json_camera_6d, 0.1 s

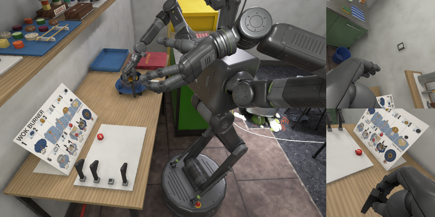R -197 -160 1218, 16 89 43, -88 32 -34, 8, tips 15 36 124, 24 59 126, 6 59 125, -10 43 56, -22 42 51. L -22 -114 445, -91 -12 39, 29 -87 40, 96, tips 15 12 123, 21 -106 124, 4 -106 125, -13 -107 122, -28 -104 102. Base. Camera 901, -1 -74 -68
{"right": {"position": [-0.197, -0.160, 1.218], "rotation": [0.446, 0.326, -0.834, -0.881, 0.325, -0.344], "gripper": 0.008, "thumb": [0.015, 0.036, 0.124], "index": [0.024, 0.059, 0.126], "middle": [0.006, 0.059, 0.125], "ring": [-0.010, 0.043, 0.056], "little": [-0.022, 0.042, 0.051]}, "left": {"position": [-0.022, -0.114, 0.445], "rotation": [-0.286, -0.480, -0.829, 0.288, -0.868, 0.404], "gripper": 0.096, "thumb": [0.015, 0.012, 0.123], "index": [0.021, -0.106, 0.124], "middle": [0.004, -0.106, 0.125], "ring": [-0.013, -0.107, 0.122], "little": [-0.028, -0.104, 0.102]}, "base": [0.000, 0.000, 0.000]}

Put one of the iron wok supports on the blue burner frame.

{"right": {"position": [-0.192, -0.193, 1.249], "rotation": [0.489, 0.315, -0.813, -0.855, 0.357, -0.376], "gripper": 0.000, "thumb": [0.019, 0.067, 0.109], "index": [0.021, 0.042, 0.119], "middle": [0.005, 0.043, 0.117], "ring": [-0.010, 0.043, 0.056], "little": [-0.021, 0.042, 0.051]}, "left": {"position": [-0.021, -0.114, 0.445], "rotation": [-0.287, -0.479, -0.830, 0.287, -0.869, 0.403], "gripper": 0.096, "thumb": [0.015, 0.012, 0.123], "index": [0.021, -0.106, 0.124], "middle": [0.004, -0.106, 0.125], "ring": [-0.013, -0.107, 0.122], "little": [-0.028, -0.104, 0.102]}, "base": [0.000, 0.000, 0.000]}
